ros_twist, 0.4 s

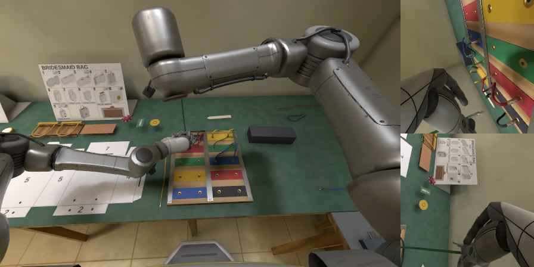R 588 61 358, 42 -41 -81, 69 72 -1, 0, tips 18 42 123, 19 58 124, 7 49 68, -11 46 61. L 579 52 114, 93 -7 -36, 7 100 -1, 14, tips 16 -30 123, 18 -73 124, 6 -47 80, -11 -43 71. Base. Head -2 49. Camera 134 -2 629, 66 -3 -75, -4 -100 0

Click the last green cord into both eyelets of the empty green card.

right_twist: {linear: {x: 0.000, y: 0.000, z: 0.000}, angular: {x: 0.00, y: 0.00, z: 0.00}}
right_gripper: {position: 0.000}
right_thumb: {thumb_x: 0.000, thumb_y: 0.000, thumb_z: 0.000}
right_index: {index_x: 0.000, index_y: 0.000, index_z: 0.000}
right_middle: {middle_x: 0.000, middle_y: 0.000, middle_z: 0.000}
right_ring: {ring_x: 0.000, ring_y: 0.000, ring_z: 0.000}
left_twist: {linear: {x: 0.055, y: -0.010, z: -0.006}, angular: {x: 0.00, y: 0.00, z: 0.00}}
left_gripper: {position: 0.001}
left_thumb: {thumb_x: 0.003, thumb_y: -0.018, thumb_z: 0.000}
left_index: {index_x: 0.000, index_y: 0.016, index_z: 0.000}
left_middle: {middle_x: 0.000, middle_y: 0.000, middle_z: 0.000}
left_ring: {ring_x: 0.000, ring_y: 0.000, ring_z: 0.000}
cmd_vel: {linear: {x: 0.000, y: 0.000}, angular: {z: 0.000}}
head: {pan: 0.00, tilt: 0.00}
